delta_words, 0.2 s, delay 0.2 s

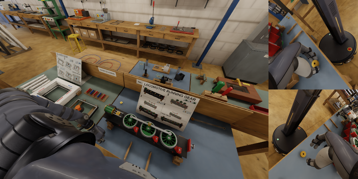R 351 694 -100, 0 100 1, -99 0 11, 38, tips 15 20 125, 24 73 125, 6 73 125, -10 40 66, -21 39 59. L -259 754 177, 0 100 0, -80 0 59, 17, tips 15 -27 124, 23 -59 125, 6 -60 125, -10 -40 59, -21 -39 54. Base. Camera 770, 0 74 67, 100 0 0

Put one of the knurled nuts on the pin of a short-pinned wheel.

R right 0 close 1t500500500m500500500r500500500l500500499 L right 43 up 57 away 13 tipnear 1 ccw 1 close 15t502481495i499508497m500509496r500499499l500499498 B500500500
